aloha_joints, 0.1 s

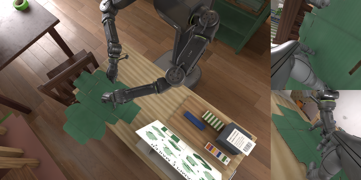R joints 58 36 -81 100 26 -35 45, 561 -14 25, 28 23 -93, 72 59 36, 17, tips 13 19 90, 14 61 92, 5 36 63, -8 34 56, -18 33 50. L joints 72 20 -85 52 99 -40 -64, 678 69 11, 35 5 -94, -20 98 -2, 60, tips 12 10 103, 14 -88 104, 5 -37 62, -8 -33 56, -18 -33 50. Torso joints 672. Base. Camera 695 531 1071, -17 -36 -92, -77 63 -11
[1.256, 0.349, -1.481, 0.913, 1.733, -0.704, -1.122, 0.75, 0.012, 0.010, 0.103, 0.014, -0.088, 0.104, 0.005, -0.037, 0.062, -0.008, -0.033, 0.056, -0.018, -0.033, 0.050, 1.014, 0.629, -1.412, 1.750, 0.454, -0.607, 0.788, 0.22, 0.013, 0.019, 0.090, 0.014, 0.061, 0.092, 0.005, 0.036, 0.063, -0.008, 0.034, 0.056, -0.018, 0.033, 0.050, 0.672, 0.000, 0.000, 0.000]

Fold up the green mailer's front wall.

[1.244, 0.328, -1.487, 0.877, 1.732, -0.713, -1.138, 0.57, 0.020, 0.003, 0.106, 0.018, -0.075, 0.107, 0.005, -0.037, 0.062, -0.009, -0.033, 0.055, -0.017, -0.033, 0.051, 1.034, 0.558, -1.424, 1.766, 0.487, -0.775, 0.814, 0.22, 0.013, 0.019, 0.090, 0.014, 0.061, 0.092, 0.005, 0.036, 0.062, -0.009, 0.034, 0.055, -0.018, 0.034, 0.050, 0.671, 0.000, 0.000, 0.000]
